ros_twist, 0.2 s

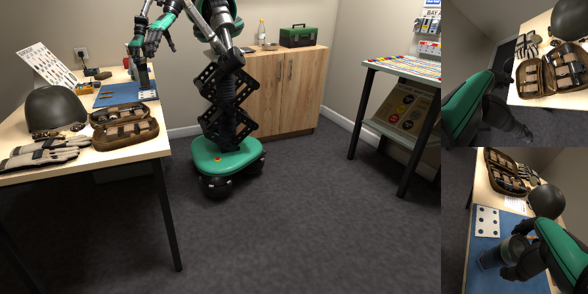R 447 5 914, 1 0 -100, 47 88 0, 66, tips 15 6 125, 24 88 126, 6 88 126, -10 40 66, -21 39 59. L 345 479 1031, 0 1 -100, -85 -53 -1, 96, tips 15 12 123, 21 -106 124, 4 -106 125, -12 -107 122, -28 -104 102. Base. Camera 377 1552 1207, -19 -84 -51, -97 25 -5

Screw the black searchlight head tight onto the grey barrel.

right_twist: {linear: {x: 0.005, y: -0.003, z: -0.001}, angular: {x: -0.02, y: -0.01, z: 1.22}}
right_gripper: {position: 0.066}
right_thumb: {thumb_x: 0.000, thumb_y: 0.000, thumb_z: 0.000}
right_index: {index_x: 0.000, index_y: 0.000, index_z: 0.000}
right_middle: {middle_x: 0.000, middle_y: 0.000, middle_z: 0.000}
right_ring: {ring_x: 0.000, ring_y: 0.000, ring_z: 0.000}
right_little: {little_x: 0.000, little_y: 0.000, little_z: 0.000}
left_twist: {linear: {x: 0.000, y: 0.000, z: 0.000}, angular: {x: 0.00, y: 0.00, z: 0.00}}
left_gripper: {position: 0.096}
left_thumb: {thumb_x: 0.000, thumb_y: 0.000, thumb_z: 0.000}
left_index: {index_x: 0.000, index_y: 0.000, index_z: 0.000}
left_middle: {middle_x: 0.000, middle_y: 0.000, middle_z: 0.000}
left_ring: {ring_x: 0.000, ring_y: 0.000, ring_z: 0.000}
left_little: {little_x: 0.000, little_y: 0.000, little_z: 0.000}
cmd_vel: {linear: {x: 0.000, y: 0.000}, angular: {z: 0.00}}
